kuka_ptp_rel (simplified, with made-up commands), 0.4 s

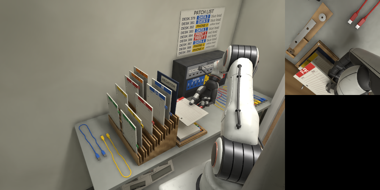R joints 44 50 71 -20 120 -11, 504 -244 128, -22 96 -18, 0 -18 -98, 0, tips 21 57 176, 33 77 178, 9 77 178, -15 61 80, -31 59 72. Torso joints 503. Base. Camera -100 373 705, 76 -37 -53, -44 -90 -1

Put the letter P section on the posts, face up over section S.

PTP_REL {A1 -0.27, A2 -0.63, A3 1.51, A4 1.36, A5 1.61, A6 -2.77}
